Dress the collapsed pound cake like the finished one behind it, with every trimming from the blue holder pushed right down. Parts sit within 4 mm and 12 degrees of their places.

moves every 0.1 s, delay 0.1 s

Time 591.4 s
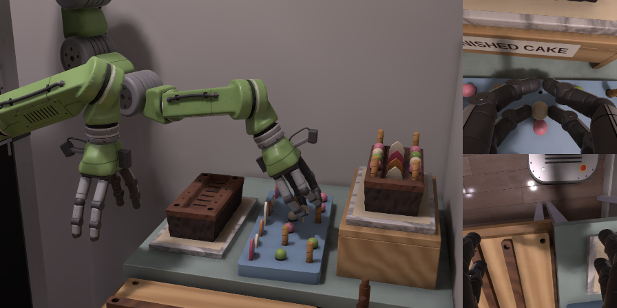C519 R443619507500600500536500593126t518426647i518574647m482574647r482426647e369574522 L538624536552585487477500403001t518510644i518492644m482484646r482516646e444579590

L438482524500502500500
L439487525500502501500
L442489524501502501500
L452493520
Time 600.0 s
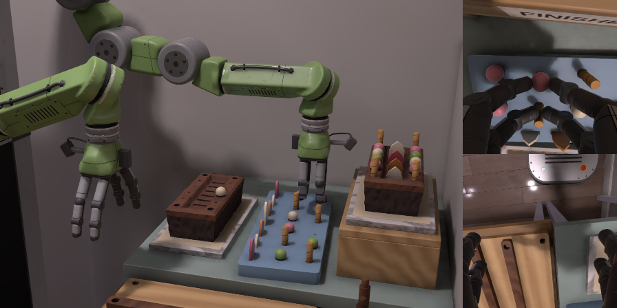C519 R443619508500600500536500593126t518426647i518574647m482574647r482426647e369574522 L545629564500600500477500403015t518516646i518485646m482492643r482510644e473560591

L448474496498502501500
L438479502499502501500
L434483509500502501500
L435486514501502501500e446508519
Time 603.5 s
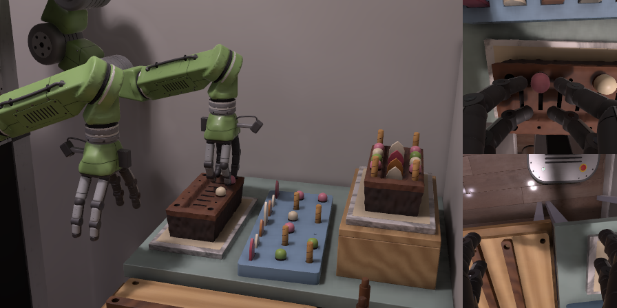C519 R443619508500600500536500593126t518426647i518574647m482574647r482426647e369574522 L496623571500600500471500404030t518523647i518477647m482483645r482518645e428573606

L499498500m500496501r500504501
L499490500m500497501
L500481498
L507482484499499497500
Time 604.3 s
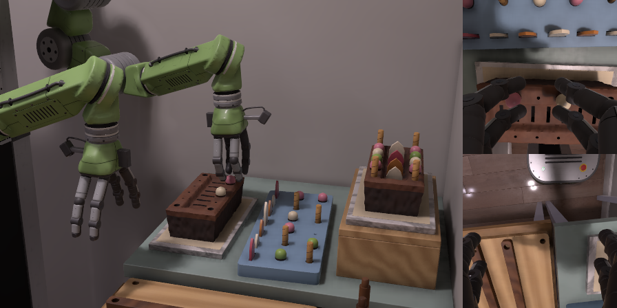C519 R443619508500600500536500593126t518426647i518574647m482574647r482426647e369574522 L503616557510599497473500404031t518524647i518476647m482477646r482523646e433570601

L528505439495498485500
L527507438495499484500
L526508439495499483500
L525509441496499484500
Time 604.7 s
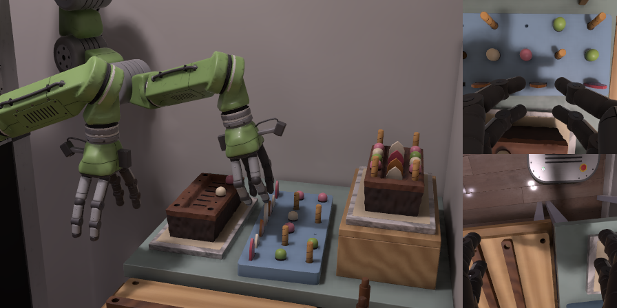C519 R443619508500600500536500593126t518426647i518574647m482574647r482426647e369574522 L516619531530595492475500403031t518524647i518476647m482477646r482523646e440572589

L524509445496499485500
L519508454496499486500
L514506465496499488500
L507502482497500492500
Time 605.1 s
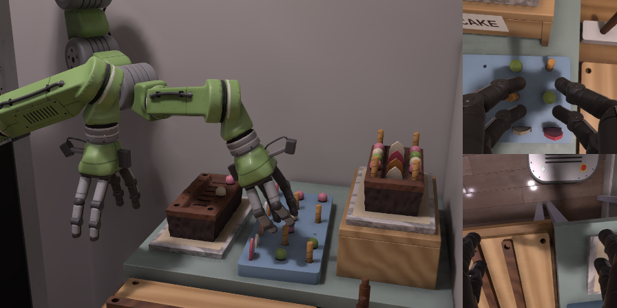C519 R443619507500600500536500593126t518426647i518574647m482574647r482426647e369574522 L525623510547587490477501403031t518524647i518476647m482477646r482523646e445572576

L502500495
hold
hold
hold
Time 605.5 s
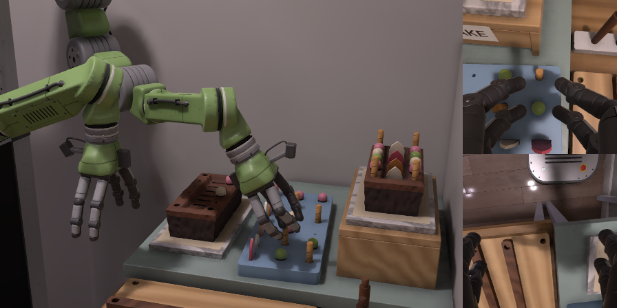C519 R443619508500600500536500593126t518426647i518574647m482574647r482426647e369574522 L527623507552585488477500403031t518524647i518476647m482477646r482523646e446573574

hold
hold
L500500501
hold
hold
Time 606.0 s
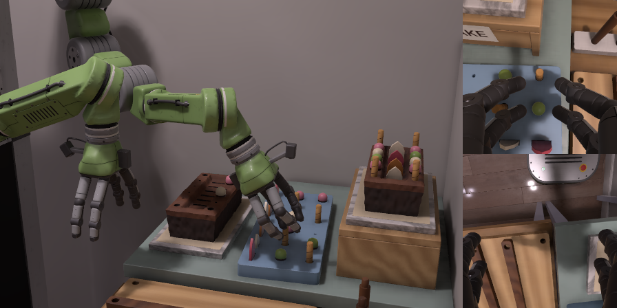C519 R443619507500600500536500593126t518426647i518574647m482574647r482426647e369574522 L527623507552585488477500403031t518524647i518476647m482477646r482523646e445573574

hold
L499510502
L499521502
L499525502
L500519501
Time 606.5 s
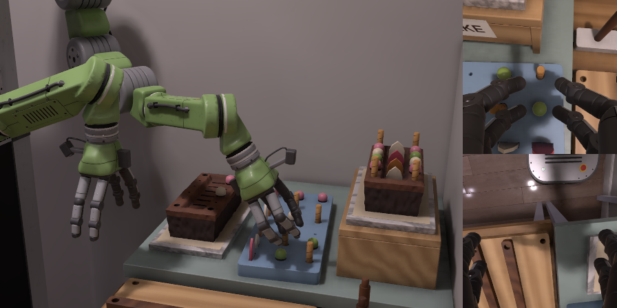C519 R443619507500600500536500593126t518426647i518574647m482574647r482426647e369574522 L527628507551585488477500403031t518524647i518476647m482477646r482523646e445574574

L499514501
L499509501
hold
hold
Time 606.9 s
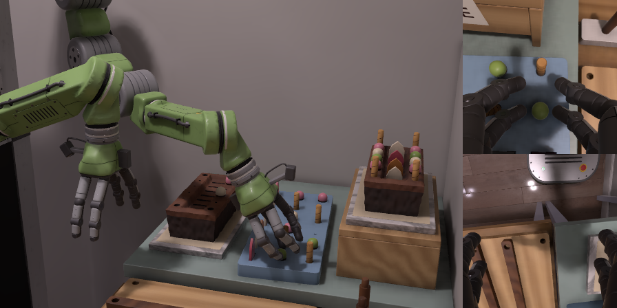C519 R443619507500600500536500593126t518426647i518574647m482574647r482426647e369574522 L527634507552585488477500403031t518524647i518476647m482477646r482523646e446576574

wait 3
L499499501
hold
hold
L499500500t500494500i500505500m500505500r500495500
L499501500t500489500i500511500m500511500r500489500
Lt500488500i500512500m500512500r500489500
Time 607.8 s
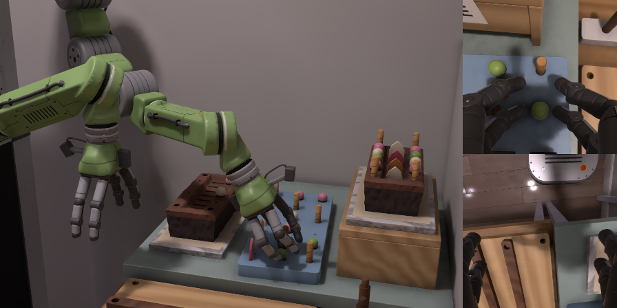C519 R443619507500600500536500593126t518426647i518574647m482574647r482426647e369574522 L527634507552585488477500403029t518522647i518477647m482477646r482522646e445576574

L499500501t500497499i500505499m500505499r500495499
Lt500498498i500506497m500507497r500493497
Lt500499498m500507496
Li500503498r500493497
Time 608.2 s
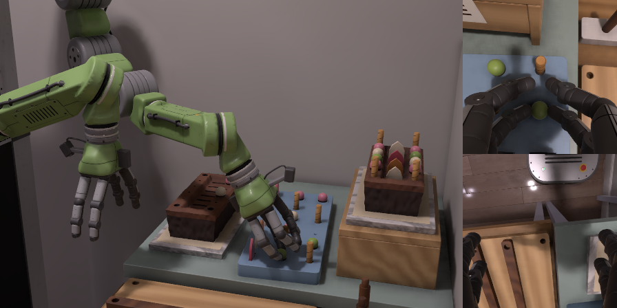C519 R443619507500600500536500593126t518426647i518574647m482574647r482426647e369574522 L527635507552585488477500403010t518513646i518488646m482483647r482517647e445576574

hold
hold
hold
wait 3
L500497501
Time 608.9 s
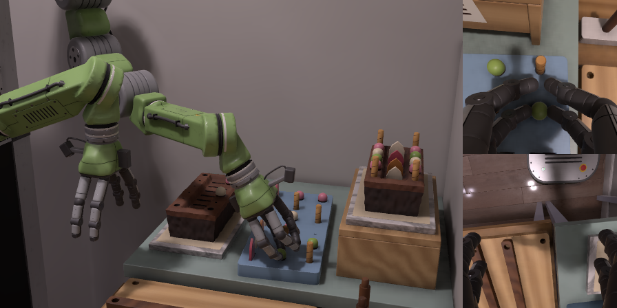C519 R443619507500600500536500593126t518426647i518574647m482574647r482426647e369574522 L527635507552585488477500403005t518512645i518491644m482484646r482516646e445576574

L500488500
L499478501
L491472509
L481472521
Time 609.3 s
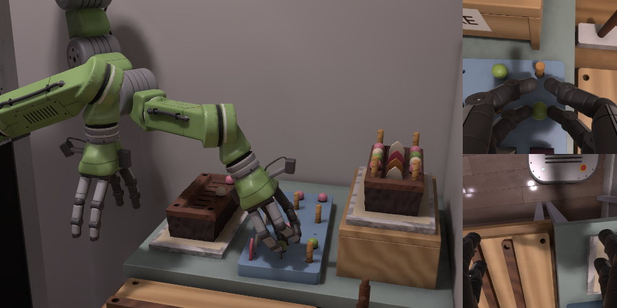C519 R443619507500600500536500593126t518426647i518574647m482574647r482426647e369574522 L527629507552585488477500403005t518512645i518491644m482484646r482516646e445575574

L470472534500501500500
L462473543
L457476548501501500500
L455479550501501500500
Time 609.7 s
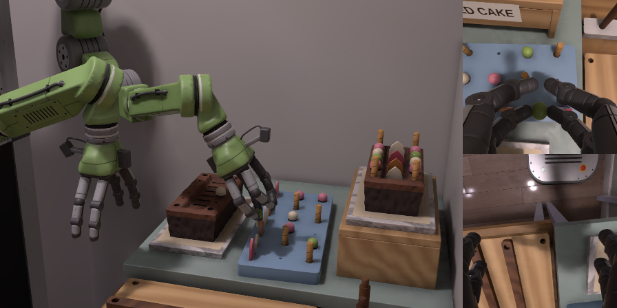C519 R443619508500600500536500593126t518426647i518574647m482574647r482426647e369574522 L514618521552584486476499403005t518512645i518491644m482484646r482516646e435578587

L453484551501502500500
L453489550
L453494550501501501500
L454498548501501501500
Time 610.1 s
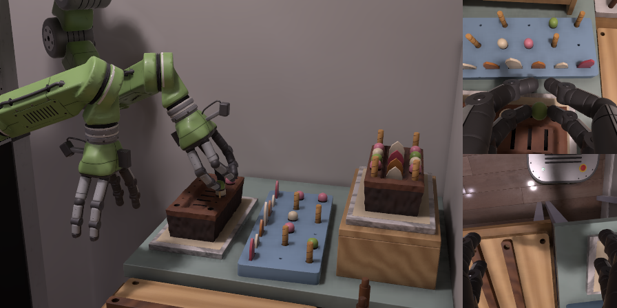C519 R443619508500600500536500593126t518426647i518574647m482574647r482426647e370574522 L492611544552584485473500404005t518512645i518491644m482484646r482516646e414579612

L461501540501501501500
L471503529501501501500
L484507516
L494509506
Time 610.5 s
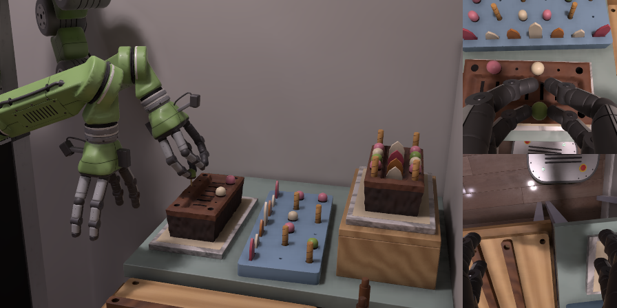C519 R443619508500600500536500593126t518426647i518574647m482574647r482426647e370574522 L480612556551585485471500404005t518512645i518491644m482484646r482516646e405577625

hold
L500502500
hold
hold
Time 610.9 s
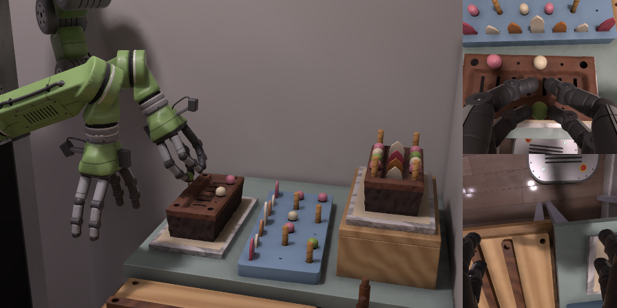C519 R443619508500600500536500593126t518426647i518574647m482574647r482426647e369574522 L480614557551585485472500404005t518512645i518491644m482484646r482516646e404578627

hold
hold
hold
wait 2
L499502500
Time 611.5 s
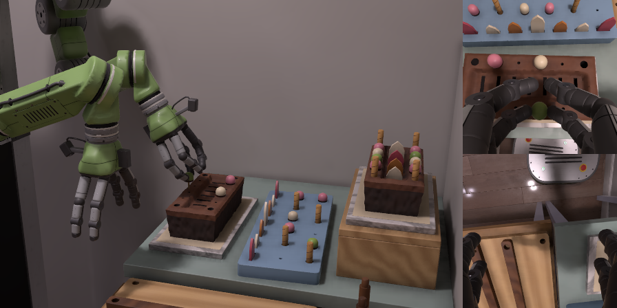C519 R443619508500600500536500593126t518426647i518574647m482574647r482426647e369574522 L480614557551585485472500404005t518512645i518491644m482484646r482516646e404578627

L499504500e500504500
L499505500
L500505500
L500509500
